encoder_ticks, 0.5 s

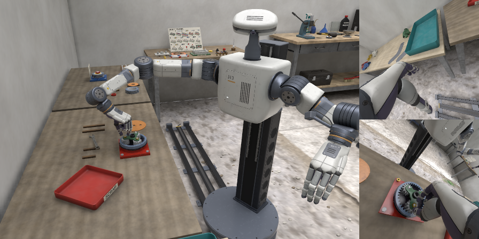R joints 94 48 -107 63 -51 100 57, 535 -348 90, 0 0 -100, -74 68 0, 7, tips 15 31 125, 15 63 126, 6 43 74, -10 41 66, -21 40 60. L joints -16 65 46 122 72 -89 12, 409 473 188, 0 0 -100, -100 0 0, 96, tips 15 12 123, 21 -106 124, 4 -106 125, -13 -107 122, -28 -104 102. Torso joints 611. Base. Camera 1121 652 705, -62 -65 -44, -72 69 -1
3119,2593,835,2769,1471,3187,2692,7,15,31,125,15,63,126,6,43,74,-10,41,66,-21,40,60,1861,2783,2571,3435,2869,1031,2189,96,15,12,123,21,-106,124,4,-106,125,-13,-107,122,-28,-104,102,611,0,0,2048

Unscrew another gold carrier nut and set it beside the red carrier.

3186,2825,786,3053,1451,2720,3354,8,15,31,125,15,64,126,6,43,74,-10,41,65,-21,39,59,1862,2785,2571,3434,2870,1030,2189,96,15,12,123,21,-106,124,4,-106,125,-13,-107,122,-28,-104,102,610,0,0,2048
